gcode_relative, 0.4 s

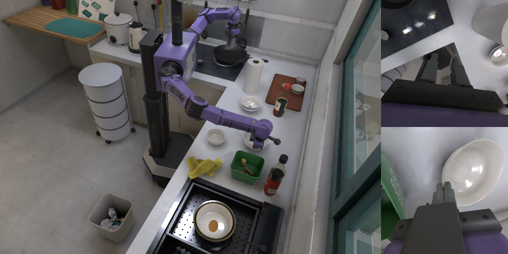R 595 -348 849, 0 31 -95, 0 95 31, 5. L 330 311 1080, 0 0 -100, 71 -70 1, 30. Base. Camera 461 -1331 1899, -17 69 -70, 97 25 2

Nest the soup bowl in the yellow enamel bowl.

T1 G91 G1 X-0.2 Y-0.5 Z28.5 A0.0 B0.0 C0.0 S0.3
